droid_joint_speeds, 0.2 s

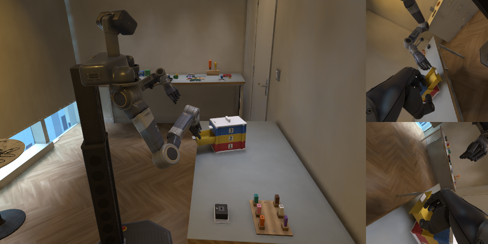R joints 33 36 -77 101 50 -63 -59, 439 41 973, 46 9 -89, -19 98 0, 28, tips 15 25 125, 21 68 125, 4 68 125, -12 69 121, -27 71 109. L joints 99 54 -70 107 105 -93 -92, 361 316 1091, 42 -13 -90, 3 99 -13, 12, tips 17 -28 106, 18 -66 108, 6 -43 74, -10 -40 66, -22 -39 59. Torso joints 689. Base. Camera 138 -1230 1570, 16 92 -36, 98 -18 -4

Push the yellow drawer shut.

[0.94, -0.44, -0.47, 0.26, 0.60, -0.01, -1.13, 0.70, 0.000, 0.000, 0.000, 0.000, 0.000, 0.000, 0.000, 0.000, 0.000, 0.000, 0.000, 0.000, 0.000, 0.000, 0.000, -0.01, 0.00, 0.00, -0.02, 0.00, 0.00, -0.01, 0.88, 0.000, 0.000, 0.000, 0.000, 0.000, 0.000, 0.000, 0.000, 0.000, 0.000, 0.000, 0.000, 0.000, 0.000, 0.000, 0.000, 0.000, 0.000, 0.00]
